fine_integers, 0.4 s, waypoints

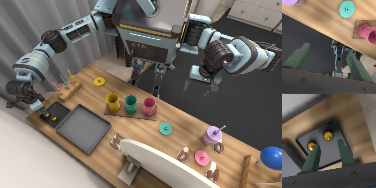R 617 -452 71, 3 -2 -100, -48 -88 0, 37. L 388 300 292, 0 0 -100, 0 -100 0, 80. Base. Camera 814 147 814, -53 -12 -84, -28 96 4
61660,-45211,7127,30328,-7742,487,3700,38783,30047,29195,-31396,10,14,7976,0,0,0

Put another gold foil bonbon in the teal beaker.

62370,-45478,2544,30284,-7834,75,3700,38830,30061,29163,-31397,9,19,7976,6,11,2
